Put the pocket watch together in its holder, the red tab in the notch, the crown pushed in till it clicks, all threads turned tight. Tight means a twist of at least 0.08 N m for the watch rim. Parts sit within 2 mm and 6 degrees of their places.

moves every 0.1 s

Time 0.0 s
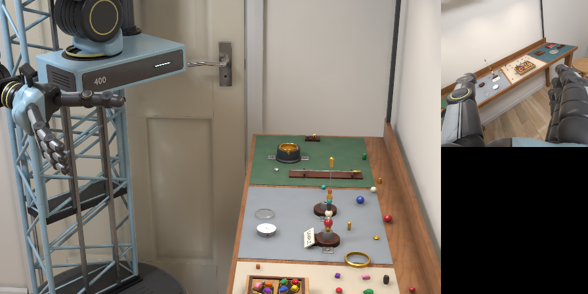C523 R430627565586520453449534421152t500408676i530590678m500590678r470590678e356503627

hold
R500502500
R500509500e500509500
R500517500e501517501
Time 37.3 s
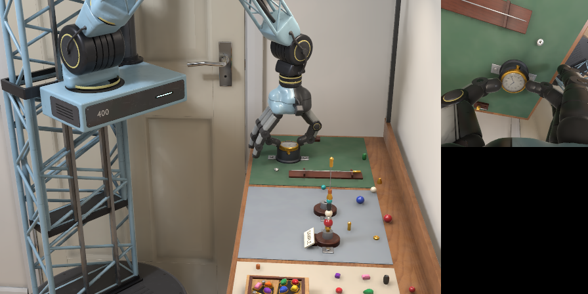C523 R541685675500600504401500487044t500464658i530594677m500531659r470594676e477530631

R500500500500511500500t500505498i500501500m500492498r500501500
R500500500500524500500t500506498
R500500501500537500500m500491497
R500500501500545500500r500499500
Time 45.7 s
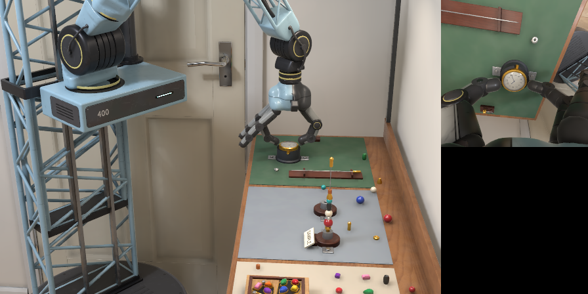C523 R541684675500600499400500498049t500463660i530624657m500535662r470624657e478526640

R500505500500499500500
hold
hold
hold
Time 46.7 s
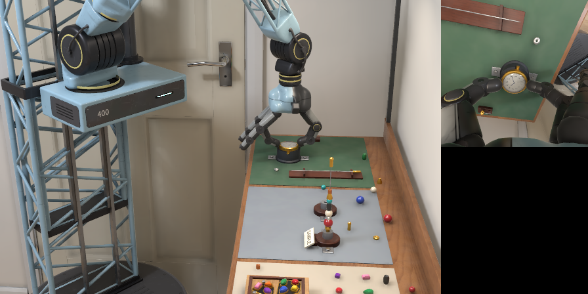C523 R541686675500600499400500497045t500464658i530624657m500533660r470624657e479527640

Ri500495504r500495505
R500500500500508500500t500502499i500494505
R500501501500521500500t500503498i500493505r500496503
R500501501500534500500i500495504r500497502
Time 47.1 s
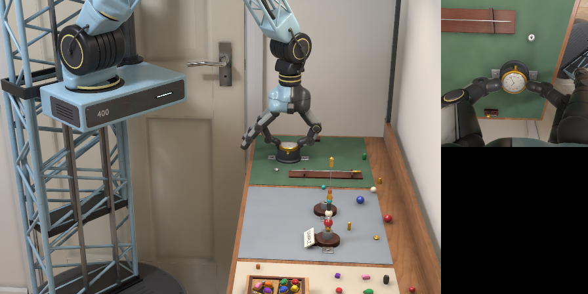C523 R541686675500600499401500517044t500464658i530617663m500532660r470618662e479526642

R500501501500545500500i500495504r500496503
R500501500500551500500i500496503r500495504
R500500500500552500500
R500500500500553500500
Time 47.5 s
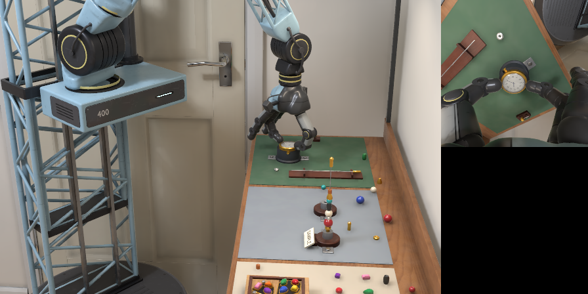C523 R541686675500600500439500579044t500464658i530613666m500532660r470613666e480522652

R500501500500554500500e504492531
R500501500500555500500i500499501
R500500500500555500500
R500500500499555500500
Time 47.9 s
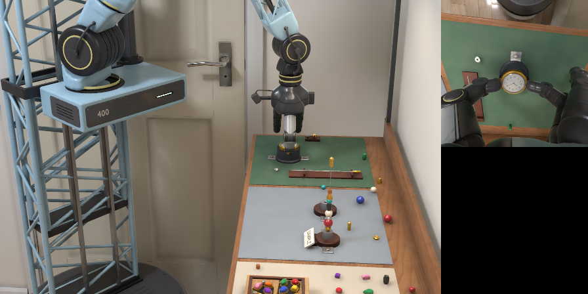C523 R541686675500600500515500599044t500464658i530612667m500532660r470613667e482519664

R500501500499555500500i500498502
R500501500500556500500
R500500499500557500500i500497502m500495499r500499500
R500500499500557500500t500504499i500499500r500498501
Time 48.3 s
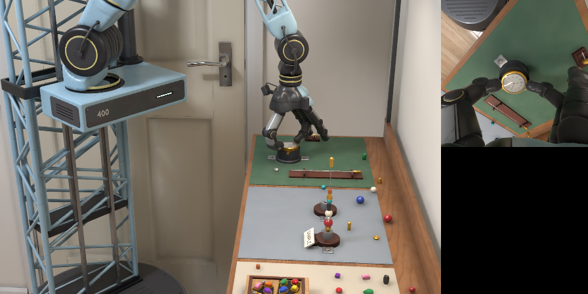C523 R541686675500600500583500555044t500464658i530609669m500532660r470612667e483518674

R500501500499557500500i500499500m500494498r500497502
R500501499499558500500i500497502m500493498r500494503
R500501499500558500500t500505498i500494503m500492497r500494503
R499501499500558500500i500494504m500491497r500494503
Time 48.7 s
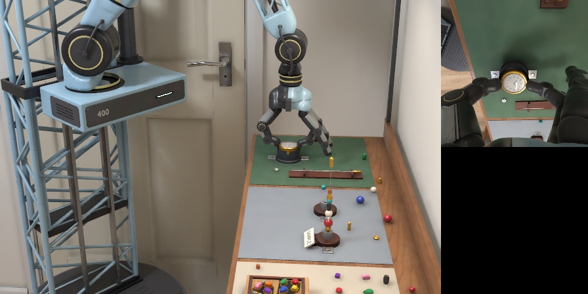C523 R541686675500600500596500473044t500464658i530605671m500532660r470605671e484517685

R499501499500557500500t500506498i500494503r500494503
R499500500500556500500i500494503m500490497r500494503
R499500500500555500500t500507498r500494503e504504530
R499501500499555500500i500495502r500495503
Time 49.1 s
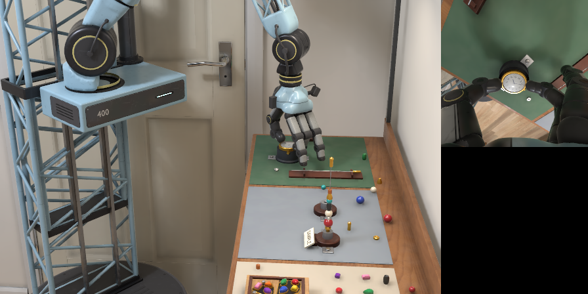C523 R541686675500600500545500411044t500464658i530599674m500531660r470599674e485518696

R499501500499555500500
R499500500500555500500
R499501500500554500500
R499501500500553500500i500498501r500498501
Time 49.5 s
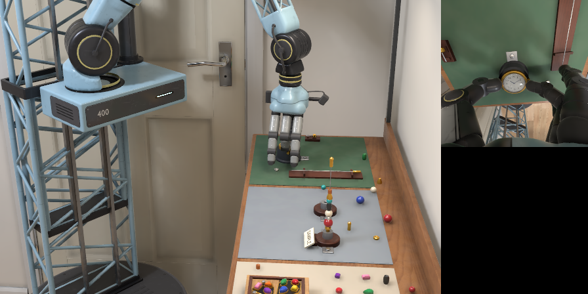C523 R541686675499600500466500406044t500464658i530596675m500532660r470596676e487521708

R499500500499553500500
R500500500499553500500
R500501501500552500500
R500501500500552500500
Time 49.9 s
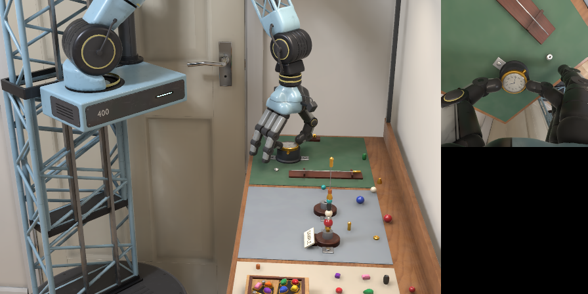C523 R541686675499600500410500457044t500464658i530595676m500532660r470595676e488524719

R499500500500549500500
R499500500499541500500e502513526
R500500500499531500500
R500501500500519500500
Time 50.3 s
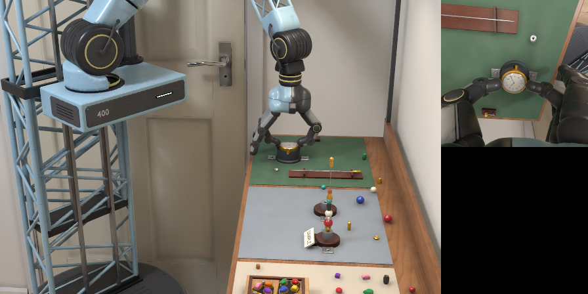C523 R541686675499600500401499510044t500464658i530595676m500531660r470595676e489529730

R500501500500510500500
R500501500500506500500
R500500500500504500500
hold
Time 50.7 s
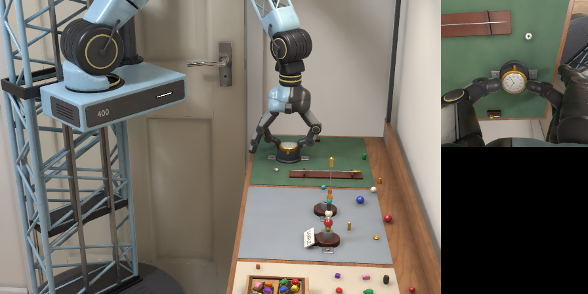C523 R541686675499600500402499518044t500464658i530595676m500531660r470595676e489530731

hold
Rt500505498m500493497
Rt500501499m500498499
Rt500500501m500501500
Rt500499501
Rt500499502m500501500
Rt500498503m500502500
hold
R499497500
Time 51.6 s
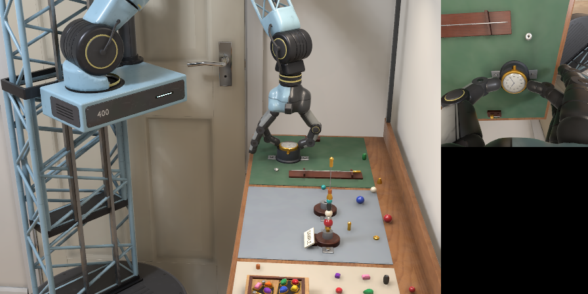C523 R541686675499600500402499518048t500462661i530595676m500534660r470595676e489530731

R499492500
R500486500t500501499i500507497m500501501r500507497
R500484500t500500499i500516491m500502502r500517491
R500486500t500500498i500517491r500519489
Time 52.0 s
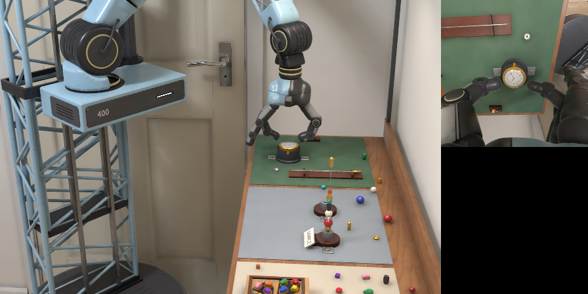C523 R541680675499600500402499518049t500463661i530605671m500535661r470606671e486527732

R500491500i500516490r500516490
R500495500i500514490r500513490
Ri500511491r500510492
hold
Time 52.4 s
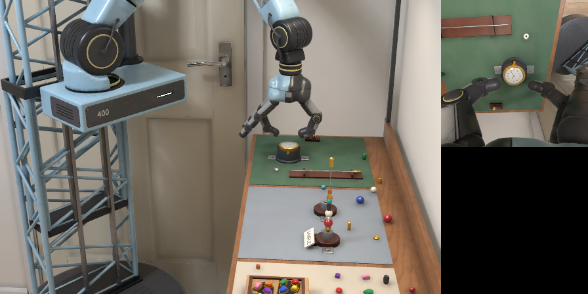C523 R541679675499600500402499518050t500463660i530622659m500536662r470623659e484526732

Rr500503497
R500500500500499500500t500502498i500502498m500498498r500501499
R502500502500494500500t500505498i500501499m500495498r500501499
R503499504500487500500t500508499m500491499
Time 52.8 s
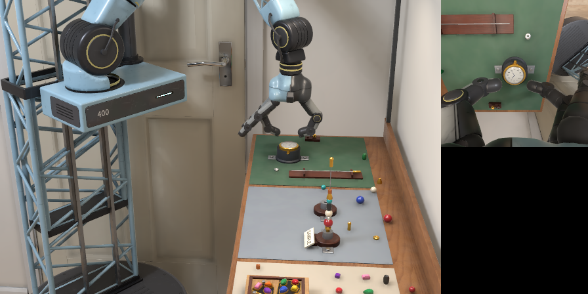C523 R541679675499600500401499512044t500465658i530624657m500532660r470622659e484526732

R505499507500475500500t500510500m500490500
R506499509500464500500t500508500m500489500
R507499510500456500500t500509500m500489500e497492486
R508498510500452500500t500510500m500495500
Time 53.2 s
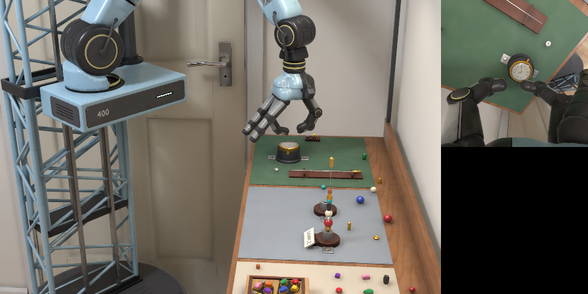C523 R544678679499600499409499459021t500476658i530624657m500519660r470623659e483523727

R508498511500451500500m500495500
R508498511500451500500t500497499m500497499
R507499511501451500500t500498498i500496503m500493497r500499500
R507499511501451500500t500501500i500501500m500498500r500502498
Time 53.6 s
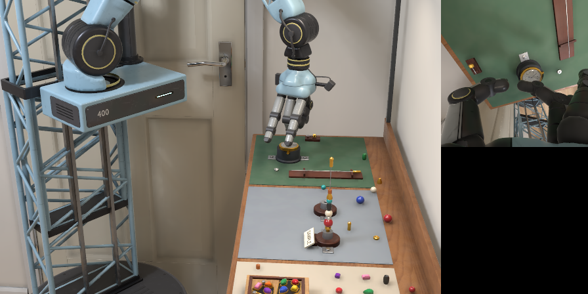C523 R547678684499600500460499408013t500478658i530623658m500514659r470620661e482520719

R508499510500452500500t500505500m500499501
R508499510500452500500t500505500
R507499511500451500500t500502499i500498502m500496499r500503497
R507499510501451500500t500501500i500499500m500500499r500503497e501497485
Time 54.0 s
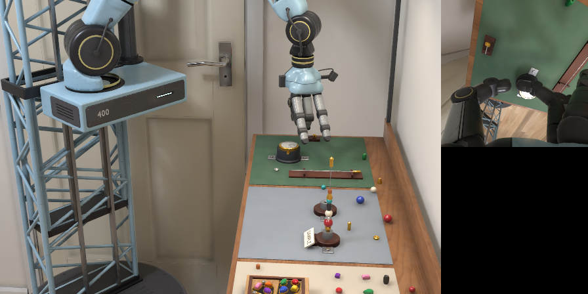C523 R551677688500600499531499405008t500482658i530624657m500513660r470621661e482518711

R507498510501452500500t500501500m500501500r500505496e502499486
R508499511500452500500i500501499r500505496e503499484
R507500510500451500500t500501500e503499482
R507500510500451500500
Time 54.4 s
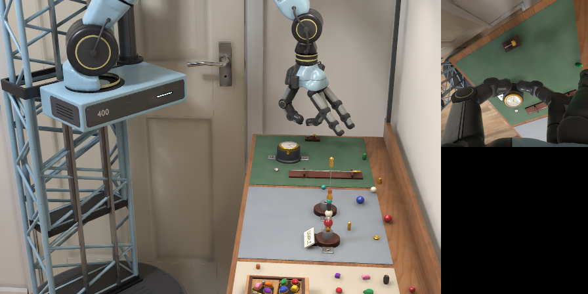C523 R554677692500600499586500449009t500483658i530625657m500514660r470624658e483517705

R507500510500451500500
R508499510500452500500
R507500510500452501500
R507500511500451501500
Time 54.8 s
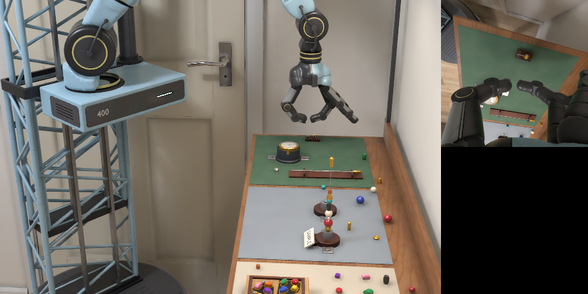C523 R558677697500600499598501518008t500483658i530625657m500514660r470623658e485518698

R508501511501451500500
R508501510501452500500
R507501510500452500500
R508501511500452500500e507506486
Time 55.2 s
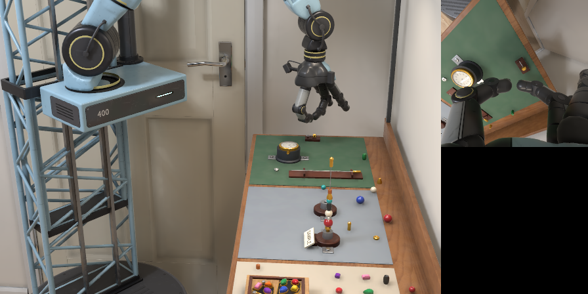C523 R561677702500600499562501579008t500483658i530625657m500514660r470623658e488520690

R508503511500454500500e508507487
R507505509500460500500e509508487
R505506507501472500500e508507490
R503506505501483500500e507506495
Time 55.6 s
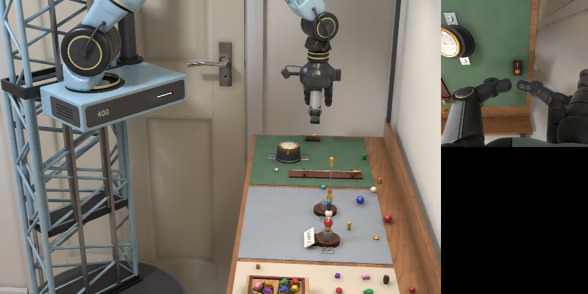C523 R564679705500600499515501599008t500483658i530625657m500514660r470623658e491523685

R502504503500492500500e504504498
hold
hold
hold
hold
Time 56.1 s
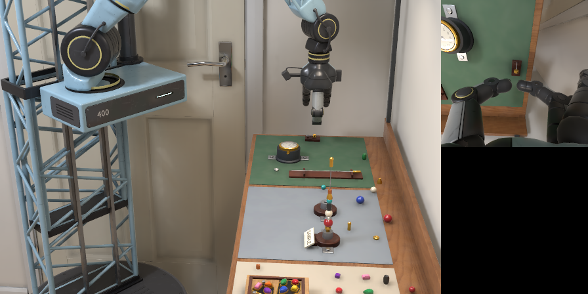C523 R564680706500600499511501599008t500483658i530625657m500514660r470623658e492524685

R499504501500501500500
R499509501500502500500
R499516502
R499521502500501500500
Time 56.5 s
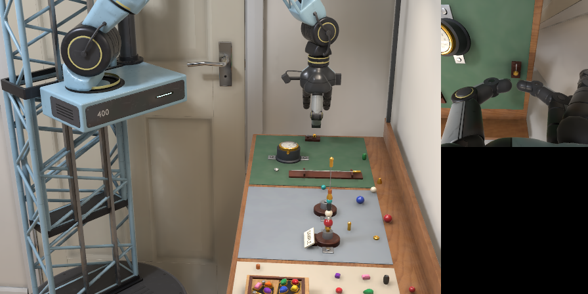C523 R564684706500600499513501599008t500483658i530625657m500514660r470623658e494526685

R499520502
R500516501
R500511500
R500507499
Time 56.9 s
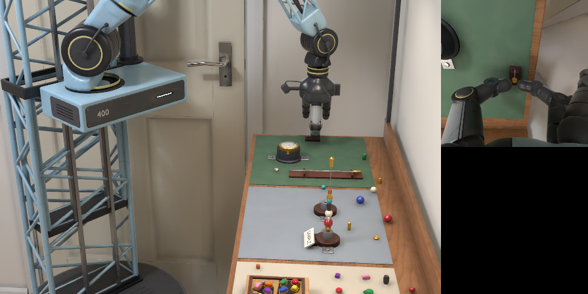C523 R564691707500600499513501599008t500483658i530625657m500514660r470623658e498530686

R500503500
hold
R500500500
hold
Rt500502500m500499500
Rt500505500m500495500
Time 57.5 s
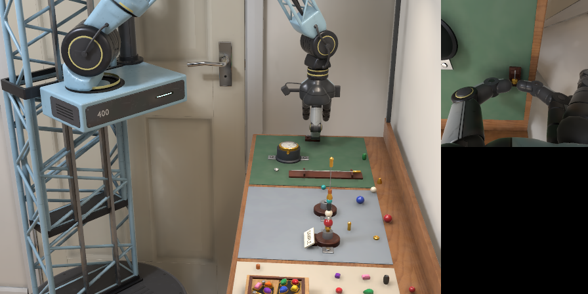C523 R564692707500600499513501599008t500483658i530625657m500514660r470623658e499530686

hold
Rt500504500m500495500
Rt500500499m500498498r500501499
Rt500502497i500495504m500495496r500499501
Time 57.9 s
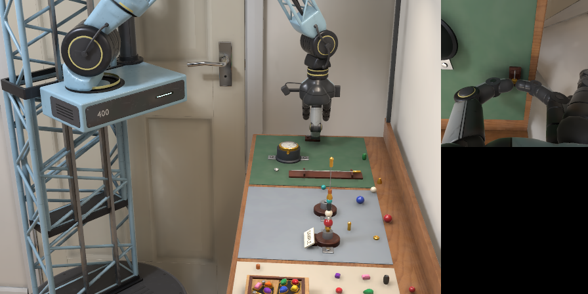C523 R564692707500600499513501599003t500486659i530625657m500512661r470623658e499530686

Rt500504497i500493506m500493495r500494505
Rt500504497i500492506r500491507
Ri500492506m500493497r500491507
R499499499i500492506r500492506
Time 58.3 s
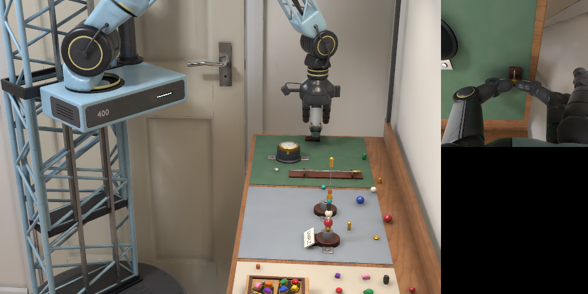C523 R564692707500600499513501599004t500485658i530616664m500512660r470615665e499530686

R499493498500501500500i500492505r500492505
R498486496500503500500i500492505r500493505
R492479485500512499500i500492505r500494504
R486476473500523499500i500492505m500493496r500495503
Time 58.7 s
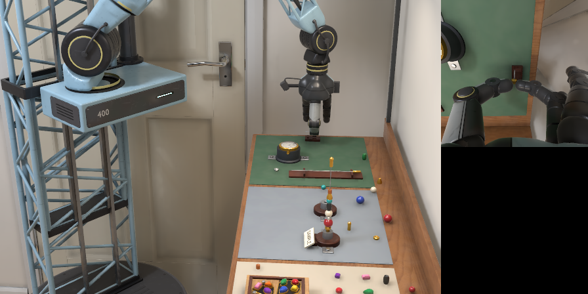C523 R563687704500600499520501598004t500485658i530606670m500512660r470607671e495526686

R481477464501532498500i500492504r500499500
R480480461501536498500i500491504r500499500
R479483460501538498500r500497501
R479485460501539498500i500496502r500495502
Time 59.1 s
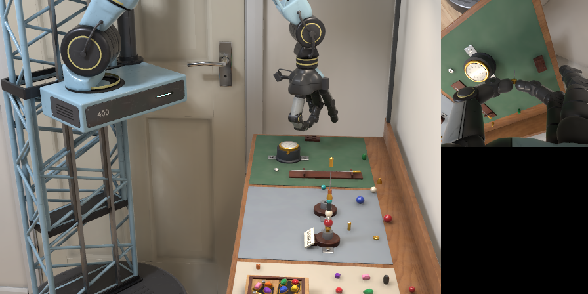C523 R554678688504600499565498576004t500485658i530596675m500512660r470603673e483517683

R479489460501539498500r500495502
R479492460501539498500r500495502
R479497460502539498500r500495502
R479502460502538498500
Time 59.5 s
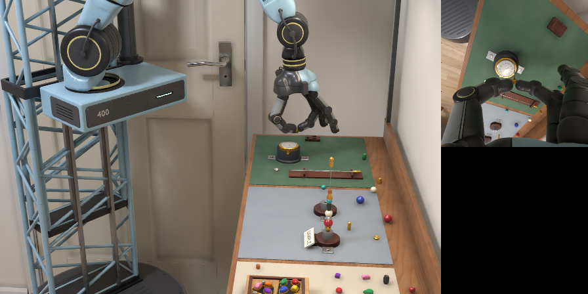C523 R545675672507600499596494527004t500485658i530594676m500512660r470596675e475512682

R480514462502534498500e503502496
R483525467502529499500e514509493
R489530478501518499500e519513490
R494526489500507500500e518513491
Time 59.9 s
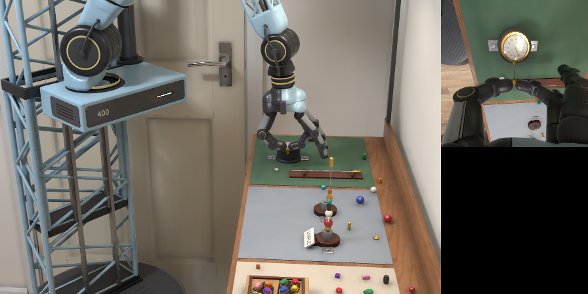C523 R538683658509600499599491485004t500485658i530594676m500512660r470594676e479514678

R498515497499501500500
hold
R500500500
R499499500500500500500
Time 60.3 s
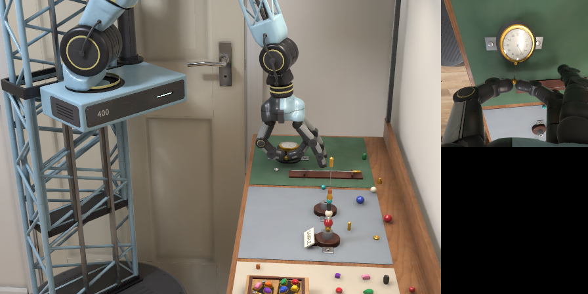C523 R538687657509600498598491484004t500485658i530594676m500512660r470594676e482516677

hold
hold
R500500500
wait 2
R500500501500501500500
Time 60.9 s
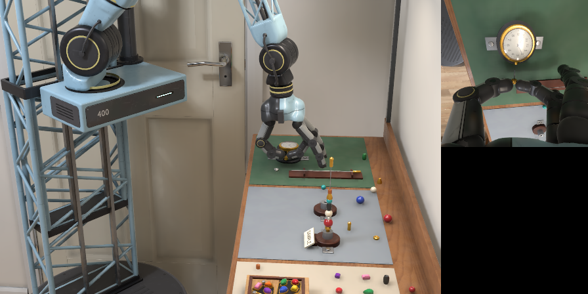C523 R538687658508600498598491484004t500485658i530594676m500512660r470594676e482516677

R500500503499502500500
R500501505499502500500
R501501506499502500500
R501500505
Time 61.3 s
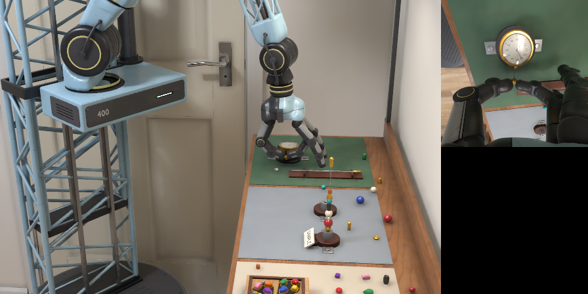C523 R538688659508600497598491481004t500485658i530594676m500512660r470594676e482517680

R501500506
R500500505
R500500503
hold
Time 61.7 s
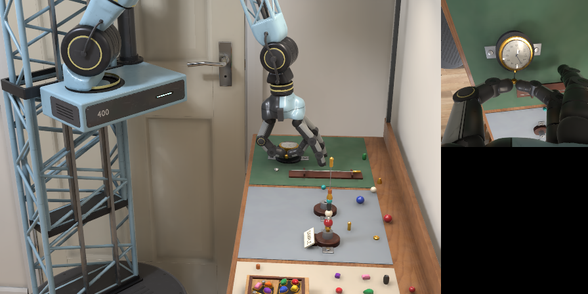C523 R538688661508600497598491481004t500485658i530594676m500512660r470594676e483517682

hold
hold
R500500501t500506497i500502499m500489494r500502499
R501500503t500508496m500487492
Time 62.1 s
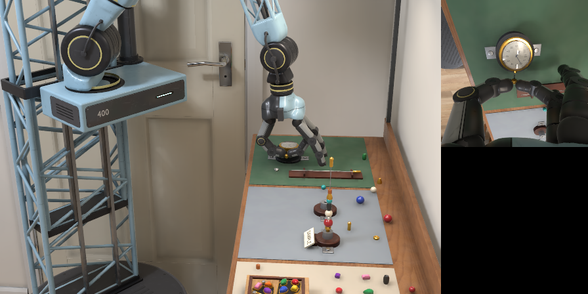C523 R539688662508600497598491481004t500485658i530595676m500512660r470595676e483517682

R501500505i500501500r500501500
R501499506t500509495m500486492
R501499506i500499501r500499501
R500500506
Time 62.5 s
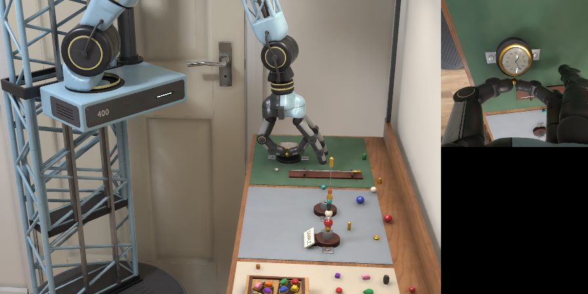C523 R539688664508600497598491481003t500485658i530596676m500512660r470596676e483517684

R500500505
R500500504
R500500504
R500500504
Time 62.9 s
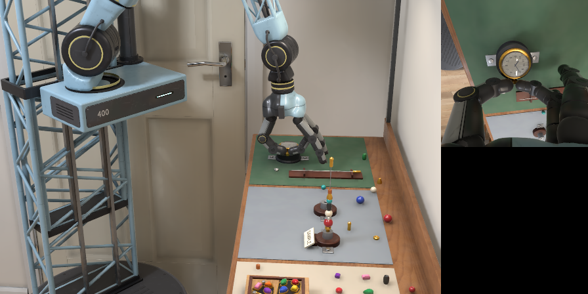C523 R539688665508600497598491481003t500486658i530595676m500512661r470595676e483517685

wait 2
R499500501
R499500500
R499500498
R499500497
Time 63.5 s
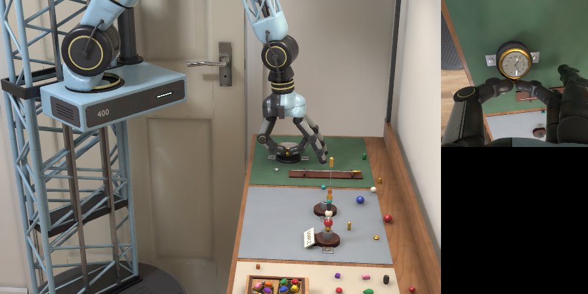C523 R539688665508600497598491481003t500486658i530595676m500512661r470595676e483517684

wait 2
R499500499t500504498m500492496
R499500500t500501500m500499500
R499500501t500499500m500501500
R499498501
R501490500t500498500m500501500
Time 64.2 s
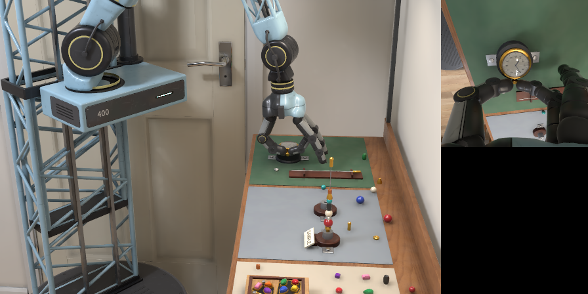C523 R539687665508600497598491481005t500485658i530595676m500513661r470595676e483516684

R504480499499500497500t500498500m500501500
R511469498497499490500t500495500i500510495m500505500r500510495
R519463497494499482500t500492499i500517491m500508499r500517491
R524462495491499477500t500490500i500517490m500510499r500517490
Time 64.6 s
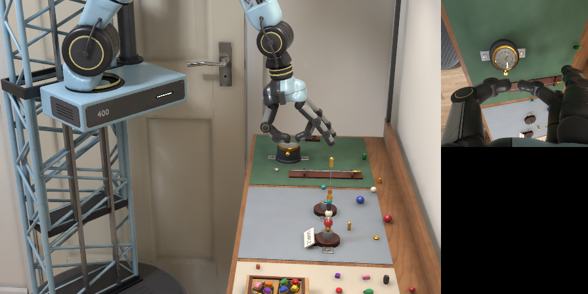C523 R544676664522597493596477483014t500481658i530604672m500517661r470604672e472510687

R527464495490499474500t500488501i500515490m500511500r500515490
R528465495490499473500t500488500i500512491m500511500r500511491
R527467494490499473500t500488501i500510492m500511501r500510492
R527470494490500474500t500488506m500511506r500505496
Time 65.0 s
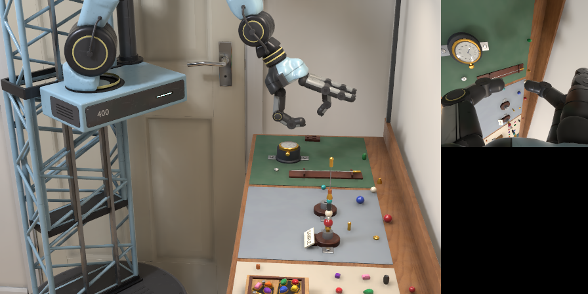C523 R556661662556581481581442490040t500467658i530621660m500531660r470619662e463505694

R525474494491500476500t500488511i500503497m500511510
R519480496493500482500t500490514i500502498m500507512r500503497
R513486497495500488500t500493510m500507510
R507493499i500504497
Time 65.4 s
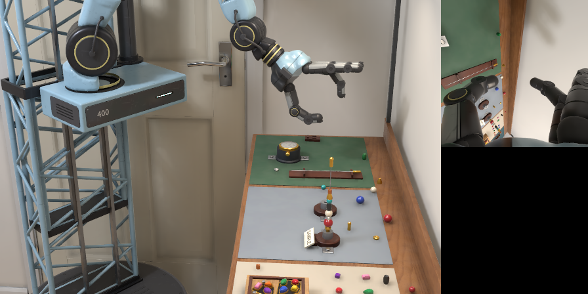C523 R565651660574561474563422496066t500454672i530622659m500543674r470624658e465506697

Rt500498503
Rt500501500i500502498
hold
Rt500501499
